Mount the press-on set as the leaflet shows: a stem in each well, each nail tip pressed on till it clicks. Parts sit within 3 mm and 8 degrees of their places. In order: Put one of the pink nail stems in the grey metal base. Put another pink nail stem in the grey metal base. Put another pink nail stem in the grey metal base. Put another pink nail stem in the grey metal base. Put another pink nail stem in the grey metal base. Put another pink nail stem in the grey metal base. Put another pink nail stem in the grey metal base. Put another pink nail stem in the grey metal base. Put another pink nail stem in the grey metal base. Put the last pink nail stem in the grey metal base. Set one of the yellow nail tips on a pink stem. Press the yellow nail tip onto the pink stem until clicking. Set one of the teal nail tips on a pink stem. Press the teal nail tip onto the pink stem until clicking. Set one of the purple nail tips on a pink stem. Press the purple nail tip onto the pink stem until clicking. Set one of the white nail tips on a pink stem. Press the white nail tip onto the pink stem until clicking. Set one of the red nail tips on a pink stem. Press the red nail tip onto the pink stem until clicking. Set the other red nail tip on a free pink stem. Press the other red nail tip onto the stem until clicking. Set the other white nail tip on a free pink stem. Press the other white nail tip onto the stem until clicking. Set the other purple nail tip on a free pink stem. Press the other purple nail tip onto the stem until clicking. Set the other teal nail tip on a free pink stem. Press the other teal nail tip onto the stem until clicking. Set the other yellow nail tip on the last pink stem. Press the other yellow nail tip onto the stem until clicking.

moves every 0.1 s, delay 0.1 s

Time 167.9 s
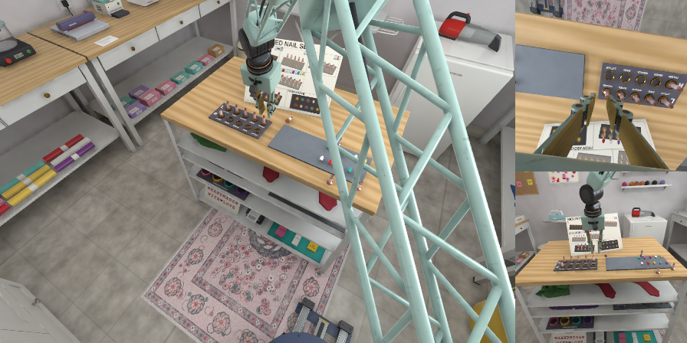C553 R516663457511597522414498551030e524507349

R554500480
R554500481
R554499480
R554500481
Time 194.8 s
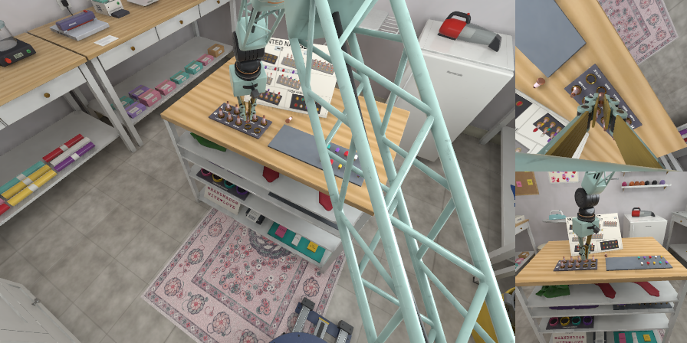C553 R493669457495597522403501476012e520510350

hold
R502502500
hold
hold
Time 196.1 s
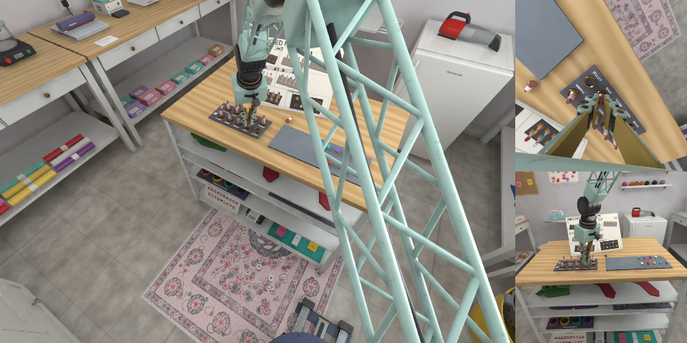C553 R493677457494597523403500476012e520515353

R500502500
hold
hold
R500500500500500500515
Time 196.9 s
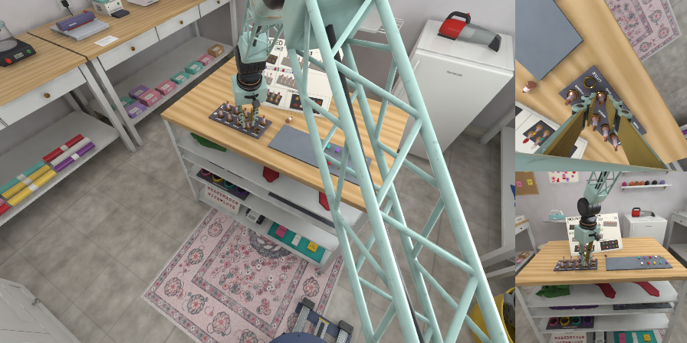C553 R493678457494597523403500476027e520515353

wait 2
R502483501499501500500
R507467502498503500503
R518461506496508499500
R529471510493513499500
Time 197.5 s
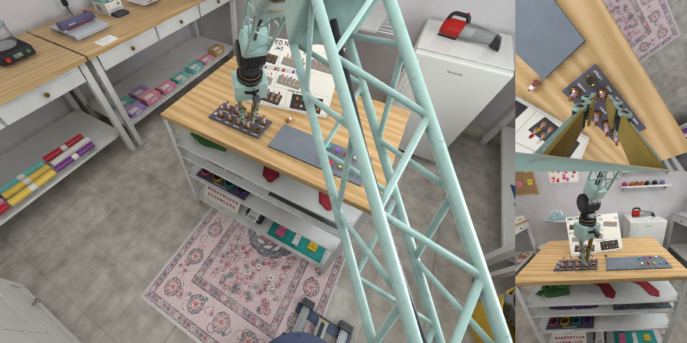C552 R495669458495597522402500479027e522510351

R535485513491517499500
R537494512490518499500
R537500513491518499500
R537502513491518500500
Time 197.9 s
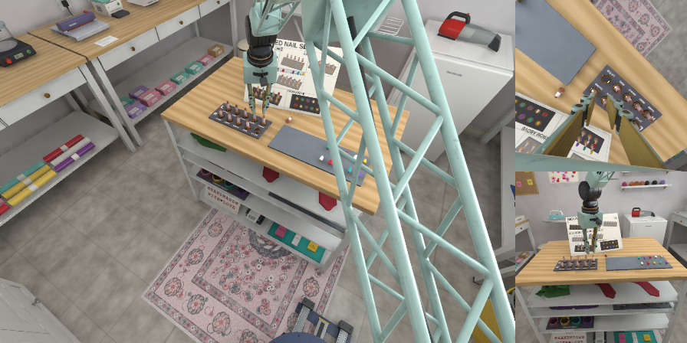C553 R509663462500599511400499503030e529517356

R538501513491518501500
R537501513491517501500
R537502513492517502500
R537502512492518503500
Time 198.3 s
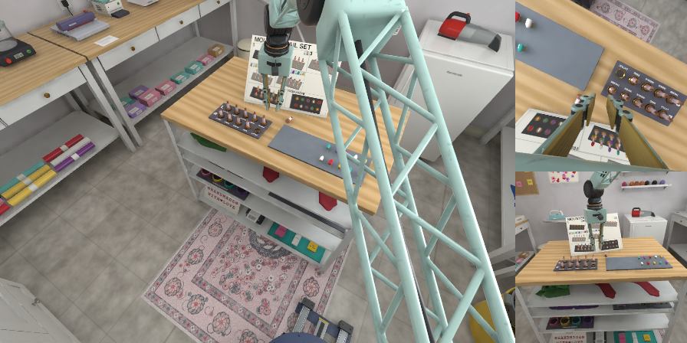C553 R523663467500600500403500525030e537526362

R537503512492518503500
R535506513492517503500
R529515510494514503500
R521524508496510503500
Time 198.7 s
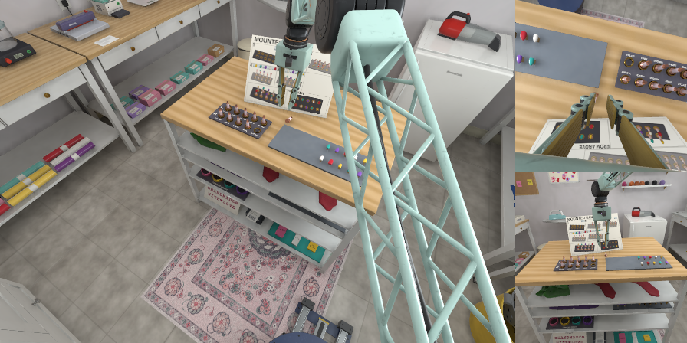C553 R538663472494599489412500548030e548542369

R512525504498506502500
R504519502
R500509500
hold
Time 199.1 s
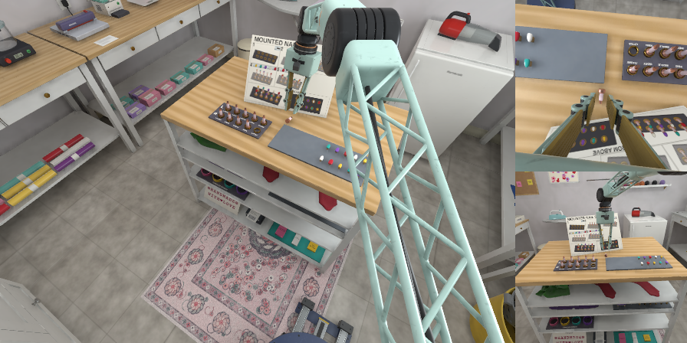C553 R543672474490598485418500557030e553555373

hold
hold
hold
R500509501500498500500
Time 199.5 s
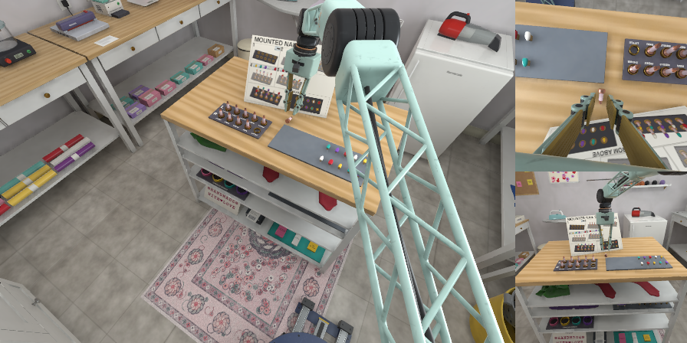C553 R543672474490598486418500557030e553554373

R501518502500496500500
R500525501
R500522500
R500516500
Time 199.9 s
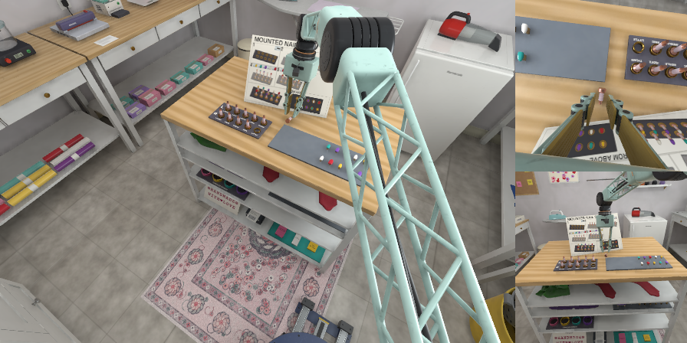C553 R544678474490598485416500554030e553559374

R500511501
R500506500
hold
hold
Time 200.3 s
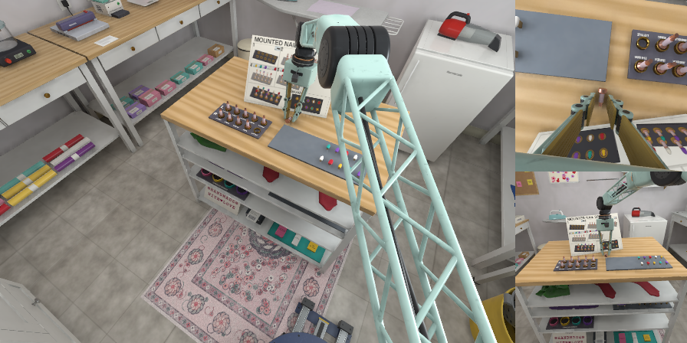C553 R544684474490598485416500554030e553563375

R500499500500499500470
R500500500
hold
hold
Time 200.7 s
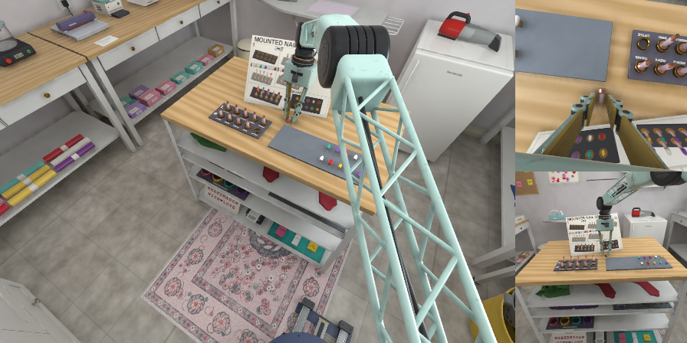C553 R544683474491598485415500553026e553563375

hold
hold
hold
hold
R499485498500501500500
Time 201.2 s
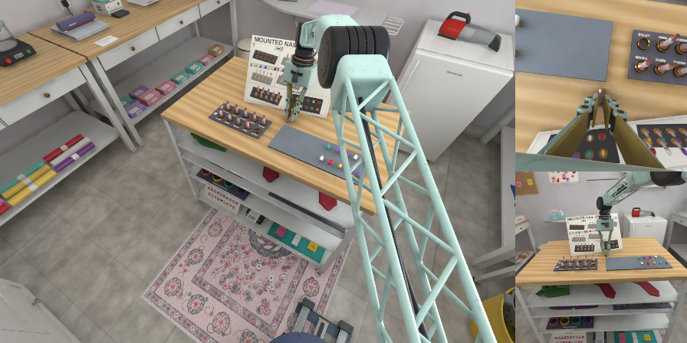C553 R544683474491598485415500553012e553563375

R498471494500502500500
R495465482500505500500
R492473470500508500500
R488484460499511500500
